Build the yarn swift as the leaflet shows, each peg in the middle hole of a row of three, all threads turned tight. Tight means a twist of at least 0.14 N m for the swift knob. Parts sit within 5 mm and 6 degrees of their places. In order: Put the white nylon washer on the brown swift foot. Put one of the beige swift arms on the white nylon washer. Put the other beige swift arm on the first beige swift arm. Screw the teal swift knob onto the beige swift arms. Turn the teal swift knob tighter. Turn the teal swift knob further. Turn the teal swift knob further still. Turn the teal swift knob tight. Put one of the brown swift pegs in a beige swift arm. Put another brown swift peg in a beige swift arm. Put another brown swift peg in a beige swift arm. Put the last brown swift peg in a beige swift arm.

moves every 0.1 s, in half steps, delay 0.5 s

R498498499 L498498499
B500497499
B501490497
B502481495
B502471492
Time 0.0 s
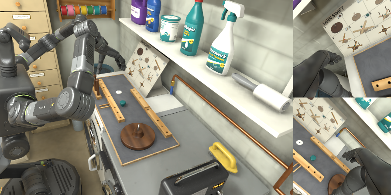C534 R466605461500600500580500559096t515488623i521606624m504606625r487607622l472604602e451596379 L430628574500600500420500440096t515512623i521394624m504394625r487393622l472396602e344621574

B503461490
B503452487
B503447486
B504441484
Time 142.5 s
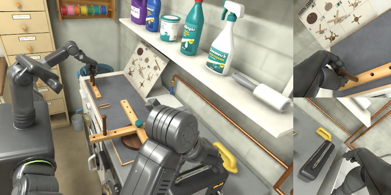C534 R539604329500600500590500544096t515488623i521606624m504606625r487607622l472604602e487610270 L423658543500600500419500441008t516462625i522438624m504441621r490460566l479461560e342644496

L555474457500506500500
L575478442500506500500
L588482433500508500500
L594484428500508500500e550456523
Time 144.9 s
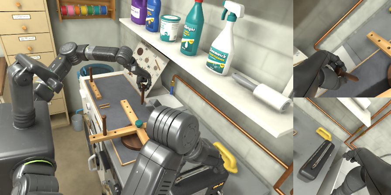C534 R539604329500600500590500544096t515488623i521606624m504606625r487607622l472604602e487609270 L514639473499600500406499466008t516462625i523438623m504440621r490460566l479461560e415602494

L579490439502508499500
L563494450500506497500
L545502466
L524504482500502497500e522502470
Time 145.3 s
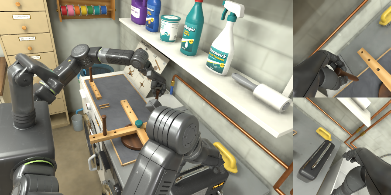C534 R539605329500600500590500544096t515488623i521606624m504606625r487607622l472604602e487609270 L530637461499600500404499471008t516462625i523438623m504440621r490460566l479461560e433601481

hold
hold
hold
hold
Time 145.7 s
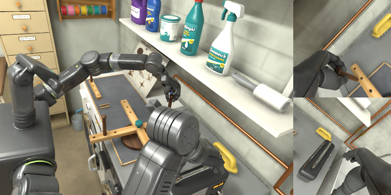C534 R539605329500600500590500544096t515488623i521606624m504606625r487607622l472604602e487609270 L544636450499600500403499475008t516462625i523438623m504440621r490460566l479461560e446603468

hold
hold
L496498501
L494498502
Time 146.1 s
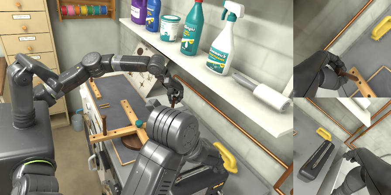C534 R539605329500600500590500544096t515488623i521606624m504606625r487607622l472604602e487609270 L545637449500600500403500475008t516462625i523438623m504440621r490460566l479461560e447602466

hold
hold
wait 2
L494500500
L492502499
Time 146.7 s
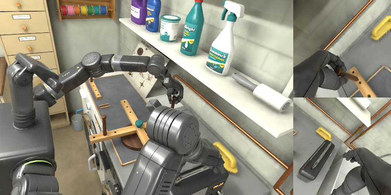C534 R539605329500600500590500544096t515488623i521606624m504606625r487607622l472604602e487609270 L545637449500600500403500475008t516462625i523438623m504440621r490460566l479461560e446603467

L489502499
L489502499
L489502499
L490502501
L492504499
L494508500
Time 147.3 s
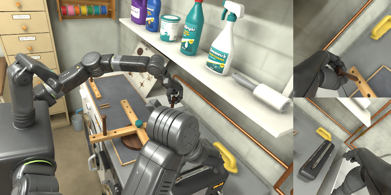C534 R539605329500600500590500544096t515488623i521606624m504606625r487607622l472604602e487609270 L544637449500600500403500475008t516462625i523438623m504440621r490460566l479461560e446602467

L497510500
L498510501
L498510501
L496510501
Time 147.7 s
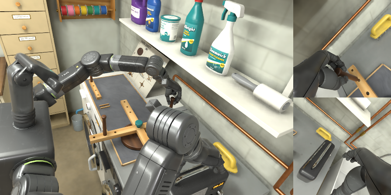C534 R539604329500600500590500544096t515488623i521606624m504606625r487607622l472604602e487609270 L543638449500600500403500475008t516462625i523438623m504440621r490460566l479461560e445602469

L496508501
L497508503
L498508501
L497510500
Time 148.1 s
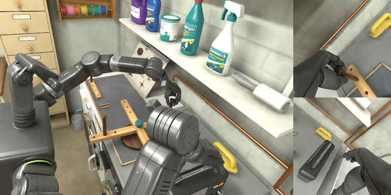C534 R539605329500600500590500544096t515488623i521606624m504606625r487607622l472604602e487609270 L543640449500600500403500475008t516462625i523438623m504440621r490460566l479461560e445603470

L497510500
L496510501
hold
hold
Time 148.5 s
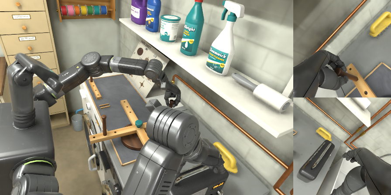C534 R539604329500600500590500544096t515488623i521606624m504606625r487607622l472604602e487609270 L543643449500600500403500475008t515462625i523438623m504440621r490460566l479461560e445604470

hold
Lt500494498i500503499m500503499
L497496500t500498500i500501500m500501500
L497494500t500501500i500499500m500499500
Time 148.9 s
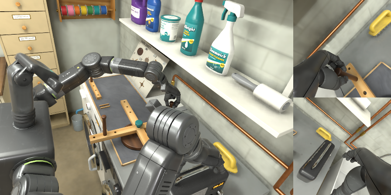C534 R539605329500600500590500544096t515488623i521606624m504606625r487607622l472604602e487609270 L543645449500600500403500475008t515462625i523438623m504440621r490460566l479461560e445605471

Lt500501500i500499500m500498500
L497492503t500502500i500498500m500498500
L497488503t500502500i500497500m500497500
L497478500t500507499i500493500m500493501
L497472500t500514499i500489501m501488503
L497464500m502489503
